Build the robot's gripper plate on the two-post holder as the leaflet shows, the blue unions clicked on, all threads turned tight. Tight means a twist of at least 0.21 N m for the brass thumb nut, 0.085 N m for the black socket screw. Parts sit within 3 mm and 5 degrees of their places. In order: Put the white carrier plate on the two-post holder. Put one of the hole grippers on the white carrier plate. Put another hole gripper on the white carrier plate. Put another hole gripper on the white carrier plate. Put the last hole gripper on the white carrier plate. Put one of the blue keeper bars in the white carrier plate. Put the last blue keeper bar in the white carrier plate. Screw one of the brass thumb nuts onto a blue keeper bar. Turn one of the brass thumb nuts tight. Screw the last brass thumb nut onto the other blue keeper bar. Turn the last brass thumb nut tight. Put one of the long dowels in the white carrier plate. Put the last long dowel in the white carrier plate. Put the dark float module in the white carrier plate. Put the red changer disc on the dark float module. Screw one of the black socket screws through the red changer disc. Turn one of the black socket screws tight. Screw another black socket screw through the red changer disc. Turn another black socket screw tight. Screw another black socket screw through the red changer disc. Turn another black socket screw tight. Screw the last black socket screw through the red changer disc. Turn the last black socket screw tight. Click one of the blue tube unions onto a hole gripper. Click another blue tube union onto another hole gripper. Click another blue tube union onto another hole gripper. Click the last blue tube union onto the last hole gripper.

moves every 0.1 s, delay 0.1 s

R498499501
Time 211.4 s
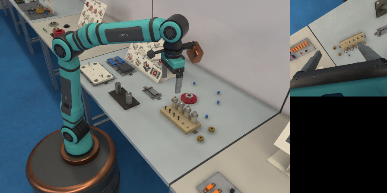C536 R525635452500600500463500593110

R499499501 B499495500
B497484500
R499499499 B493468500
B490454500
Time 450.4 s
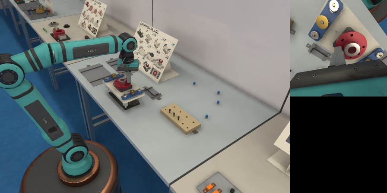C536 R477682530500600500403500523000

R499503500500580500500
R499503500500580499500
R500503500500580499500
R500503500500580499500
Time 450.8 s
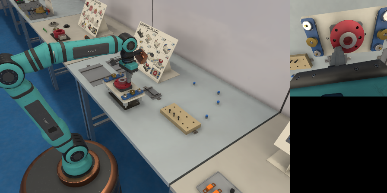C536 R477682530500600500452500587000

R500503500500580500500
R500503500500580500500
R500503500500580500500
R500503500499580500500
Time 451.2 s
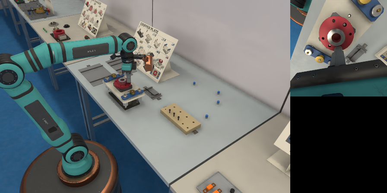C536 R477682531500600501532500595000

R500503500499580500500
R500503500499580500500
R500503500500580500500
R500503500500581500500
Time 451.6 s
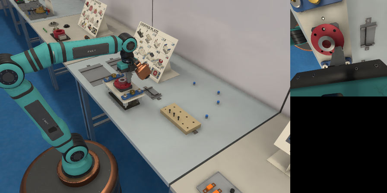C536 R477682531500600500592500540000

R500503500500581500500
R500503500500580500500
R500503500500576500500
R499503499500557500500
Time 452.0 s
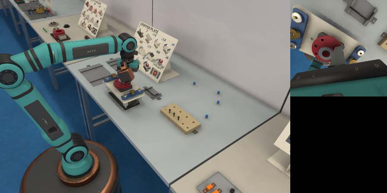C536 R477682531501600500591500459000

hold
hold
R499503500500506501500
hold
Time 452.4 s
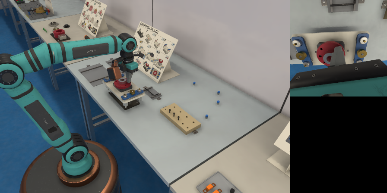C536 R477682531501600500569500428000

hold
hold
R499500500
R499497500500497500500
R499496500500480500500
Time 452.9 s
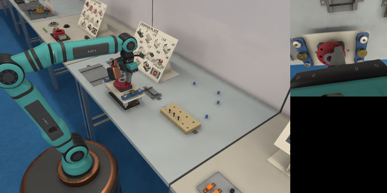C536 R477682531500600500569500427000

R499496499500459500500
R499497499500442500500
R499498499500433500500
R499499500500429500500
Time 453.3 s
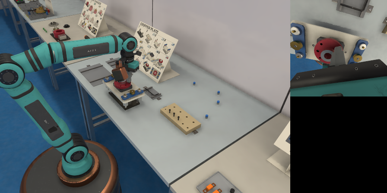C536 R477682531500600500595500468000

R499499500500428499500
R499499500500428499500
R499499499500428499500
R499499499500428500500
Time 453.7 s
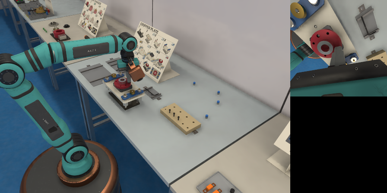C536 R477682531500600500591500542000

R499499499500428500500
R499499500500429500500
R499499500501429500500
R499499500501428500500
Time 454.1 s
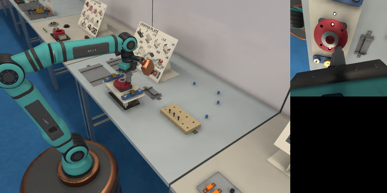C536 R477682531500600499537501593000

R499499499501428500500
R499499499500428500500
R499499499500432500500
R499502500500449500500
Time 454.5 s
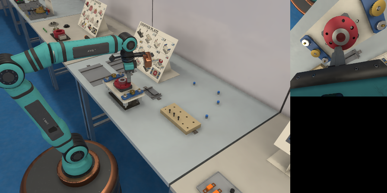C536 R477682531500600500463500593000

R499505500
R499508500
R500508499501499500500
R500508499500520500500
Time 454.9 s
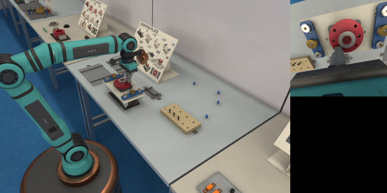C536 R477682531500600500440500580000

R500508499500542500500
R500508500500559500500
R500508500500568500500
R499508500500572500500
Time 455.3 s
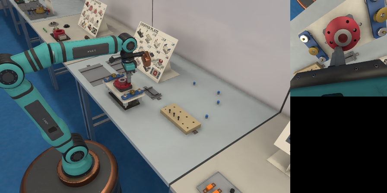C536 R477683531500600500485500599000

R499508500500573500500
R499508499500573500500
R499508499499573501500
R499508500499573501500
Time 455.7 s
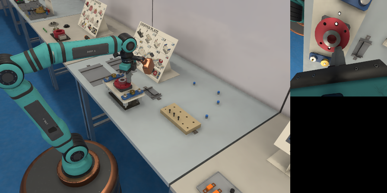C536 R477683531501600501557499582000

R499508500499573501500
R499508500500573500500
R499508501500574500500
R499508501500574500500
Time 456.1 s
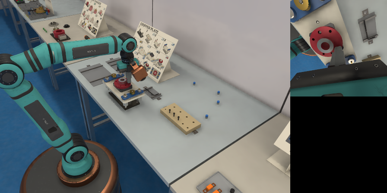C536 R477683530501600500598499521000

R500508502500574501500
R500508502500573501500
R501508502501570501500
R501508502500552500500
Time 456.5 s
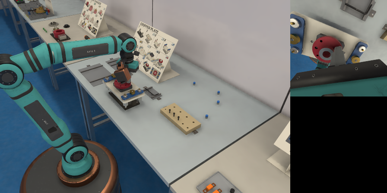C536 R476683530500600500590500456000

R501508502500532500500
hold
hold
hold
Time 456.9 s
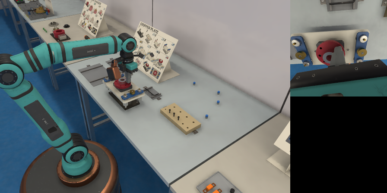C536 R476683530500600499569500427000

hold
R501498502
R502489502501499500500
R506480499501493500500
R511473493501485500500
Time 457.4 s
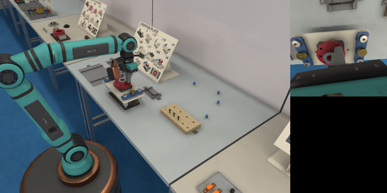C536 R477682531500600500569500427000

R524478482500473500500
R537488473500462499524
R549500465500453499500
R555508461500447499500
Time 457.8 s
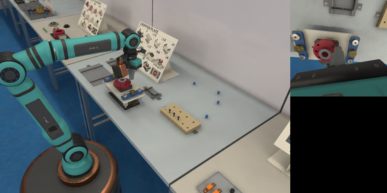C536 R484676526500600500586501449008

R557515459500445499500
R558518458499444499500
R558521458499444499500
R558522458499443499500
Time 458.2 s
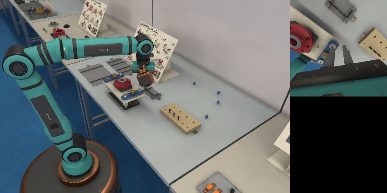C536 R502680514499600501600501505024

R558525458499443499500
R557526459500443499500
R554527461500446499500
R549528464500450499500
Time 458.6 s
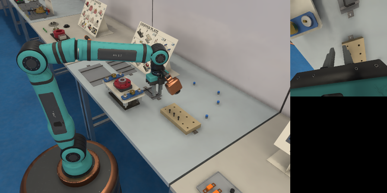C536 R519688501499600500580500560024

R537526472500459499500
R526522480499469499500
R514515489499480499500
hold
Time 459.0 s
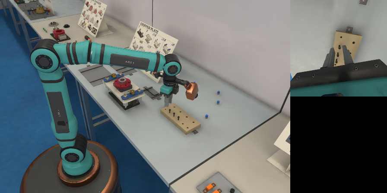C536 R531696493499600500547500588024

R502503498500496499500
hold
hold
hold
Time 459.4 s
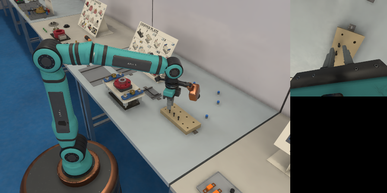C536 R532697492500600500542500591024

R499505501
R499512502
R499517502
R499518501
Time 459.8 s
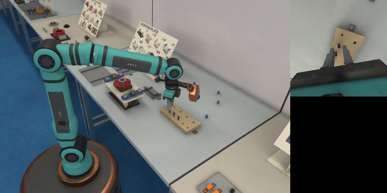C536 R532700492500600500542500591024

R499512500
R499506500
hold
R499500500500500500484
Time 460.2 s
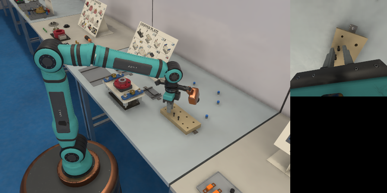C536 R532703492500600500542500591024

hold
hold
hold
hold
hold
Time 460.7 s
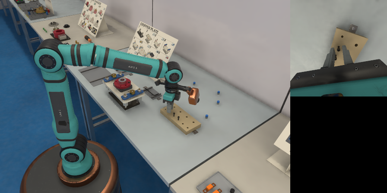C536 R532703492500600500542500591009

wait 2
R499489500
R499477500
R499458500
R498444501500497500500
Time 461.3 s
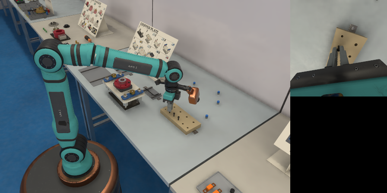C536 R532700492500600500542500591009

R493434503500482500500
R485431507500464500500
R471436513500449500500
R457445519500441500500
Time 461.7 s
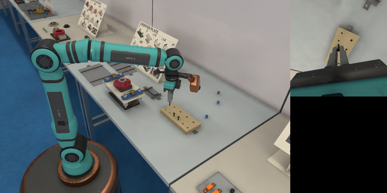C536 R530681493500600500523500597009

R444457525500438500500
R436469529500437500500
R432480531500437500500
R429487531500436501500
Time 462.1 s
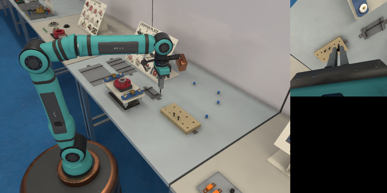C536 R514668501500600499459501591009

R429493532500436501500
R428496532501436501500
R428499532501437501500
R428501531501437501500
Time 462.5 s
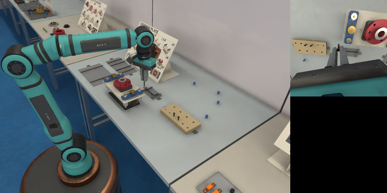C536 R493666511501600499411501546009

R431504530500439501500
R436507528500443501500
R449510522501453501500
R463512516501464501500
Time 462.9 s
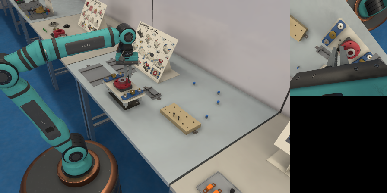C536 R473667520501600499401501484009

R478511509501478501500
hold
R495503502
hold
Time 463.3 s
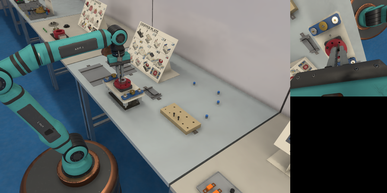C536 R466670523500600500408500460009

hold
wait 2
R499500500
R499502500
R499504500
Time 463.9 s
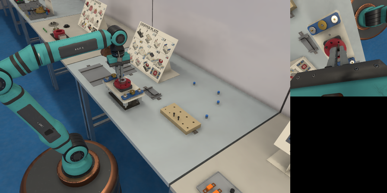C536 R465670523500600500409500460009

R499505499
R499506499
R499507499
R499507500
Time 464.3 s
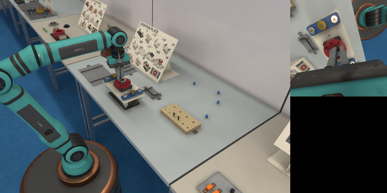C536 R465672523500600500409500460009

R500508500
R500507500
R500507500
R499507500
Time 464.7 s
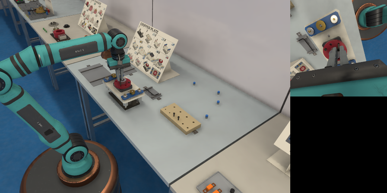C536 R466675523500600500409500460009

R499507500
R499507500
R499508499
R499508499
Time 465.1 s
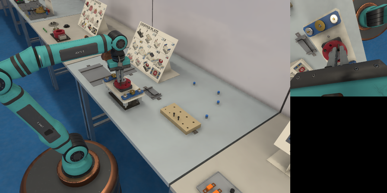C536 R465677523500600500409500460009

R499508500
R499507500
R499507500
R499507500
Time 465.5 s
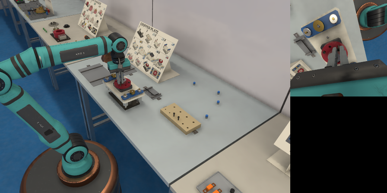C536 R465680523500600500409500460009

R499507500
R499507500
R499508500
R499507500
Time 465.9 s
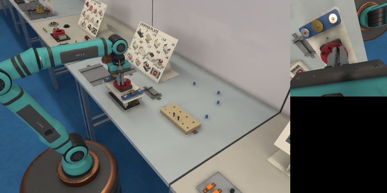C536 R465682523500600500409500460009

hold
R499501500500500500495
R499501500500500500495
hold
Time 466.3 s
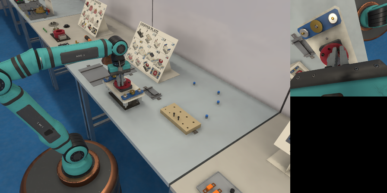C536 R465683523500600500409500460008

hold
hold
hold
R499501500500522500500
R499501500500545500500
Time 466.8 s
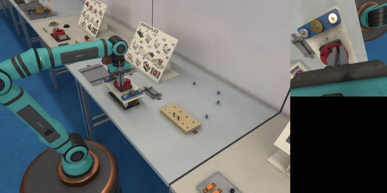C536 R465683523500600500408500460008

R499501500500565500500
R499501500500573500500
R499501500500576500500
R499501500500573500500
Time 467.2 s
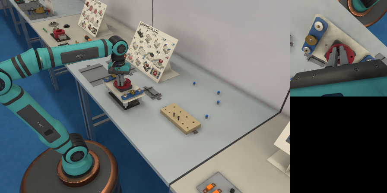C536 R466683523500600500405500531008

R498501500500555500500
R498501500500533500510
R498501500500515500507
R499499500
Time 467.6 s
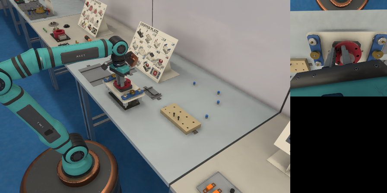C536 R465684523500600500429500571015

R499493500
R499489500
R499489499
hold
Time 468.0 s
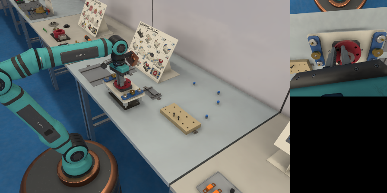C536 R465682523500600500431500572015

hold
hold
R499499500500500500485
hold
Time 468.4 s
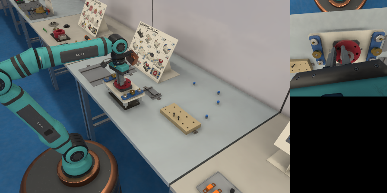C536 R465681523500600500430500572003

hold
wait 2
R500503500
R500505500500504500500
R500506500500522500500
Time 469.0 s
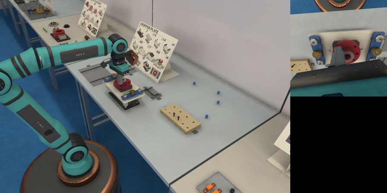C536 R465682523500600500431500572000

R499503500500543500500
R499503500500561500500
R499503500500570500500
R499503499500574500500
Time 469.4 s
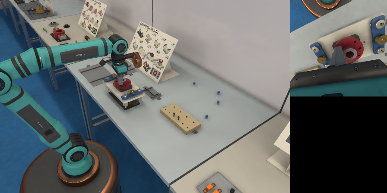C536 R465682523500600500475500597000

R499503499500575500500
R498503499500576500500
R498503500499576500500
R498504500499576500500
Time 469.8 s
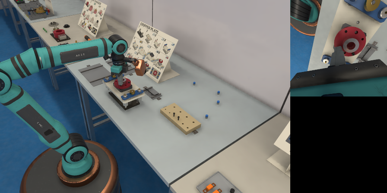C536 R466682523501600501551499586000

R498504500499576501500
R498504500500576501500
R498504500500575501500
R498504500500575501500
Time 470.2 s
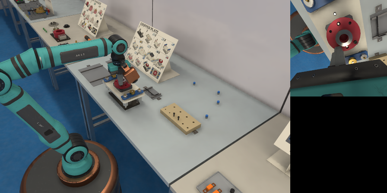C536 R466682523501600500597499524000

R498504501500575501500
R497504501500576501500
R498504501500572501500
R498504501500554501500
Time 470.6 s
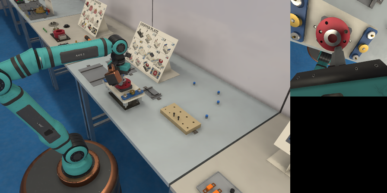C536 R466682523501600500585499448000

hold
hold
R498504502501505501500
hold
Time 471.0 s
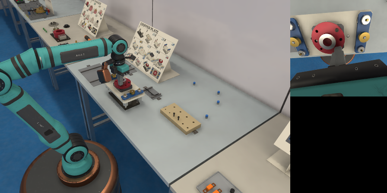C536 R466682523500600499568499427000

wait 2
R498500501
R498497501500496500500
R498496501500477500500
R499496501500454500500
